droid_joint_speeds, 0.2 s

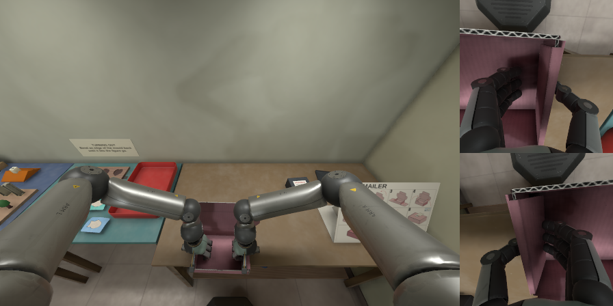R joints 69 16 -113 103 -70 -27 89, 352 -68 28, 1 -7 -100, 3 100 -7, 20, tips 0 -20 143, 23 17 145, 0 17 145, -23 18 145. L joints 74 27 -121 109 -59 -26 77, 357 140 22, 0 5 -100, 5 100 5, 48, tips 0 34 145, 23 -32 147, 0 -33 147, -23 -33 147. Torso joints 867. Base. Head 0 41. Camera 136 -2 801, 75 0 -66, 0 -100 0

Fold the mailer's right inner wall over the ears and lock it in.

[0.00, 0.13, 0.01, 0.09, 0.10, -0.04, -0.07, 1.00, 0.000, 0.000, 0.000, 0.000, -0.005, 0.000, 0.000, -0.007, 0.000, 0.000, -0.006, 0.000, 0.00, 0.00, 0.00, 0.00, 0.00, 0.00, 0.00, 0.60, 0.000, 0.000, 0.000, 0.000, 0.000, 0.000, 0.000, 0.000, 0.000, 0.000, 0.006, 0.001, 0.000, 0.000, 0.000, 0.00, 0.00, 0.00]
